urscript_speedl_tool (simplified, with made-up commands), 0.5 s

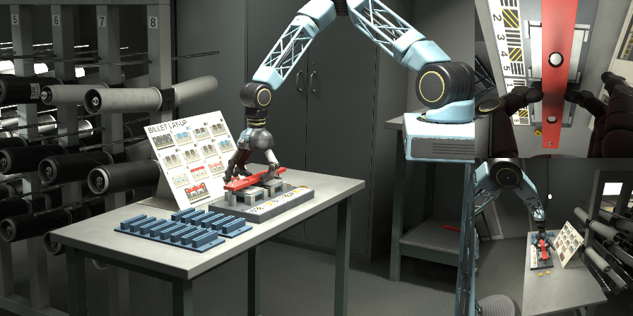R 63 571 2195, 1 100 0, -83 0 56, 33, tips 0 -30 158, 30 94 176, 0 27 159, -30 105 172. Base. Camera 1509, 0 22 98, 100 0 0

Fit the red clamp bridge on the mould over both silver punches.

speedl(in_tool([0.001, -0.001, 0.029, -0.01, 0.01, 0.00]), a=5)
rq_move(224)
set_thumb([0.000, 0.000, 0.000])
set_index([0.000, 0.000, 0.000])
set_middle([0.000, 0.000, 0.000])
set_ring([0.000, 0.000, 0.000])
set_base([0.000, 0.000, 0.000])
